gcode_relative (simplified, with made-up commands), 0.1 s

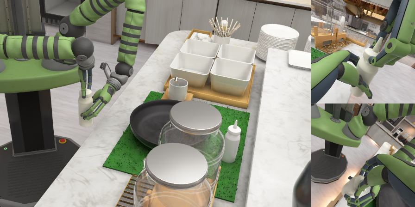R 476 232 220, 5 -1 -100, -94 33 -5, 44, tips 16 10 146, 24 69 144, 6 69 144. L 469 225 121, 0 -78 -62, -99 7 -9, 60, tips 14 -3 147, 22 -76 144, 6 -79 145. Camera 1776 45 1013, -79 30 -54, 31 95 7

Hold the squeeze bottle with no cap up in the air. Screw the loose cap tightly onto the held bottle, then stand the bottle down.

T1 G91 G1 X0.2 Y-0.4 Z0.3 A0.0 B0.0 C-10.8 S29.0
T2 G91 G1 X0.0 Y0.0 Z0.0 A0.0 B0.0 C0.0 S44.9
